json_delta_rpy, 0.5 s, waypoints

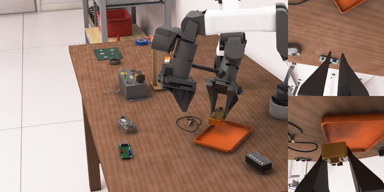R 256 7 52, 51 39 -76, -68 72 -9, 38. L 403 60 128, 27 -5 -96, 16 99 -1, 18. Camera 955 1204 706, -32 -86 -39, -93 36 -3

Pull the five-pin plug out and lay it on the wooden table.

{"right": {"position": {"x": 8.6, "y": 39.1, "z": -12.4}, "rotation": {"roll": 0.2, "pitch": 0.1, "yaw": 0.3}, "grip": 0.37}, "left": {"rotation": {"roll": -0.1, "pitch": 0.0, "yaw": -0.1}}}
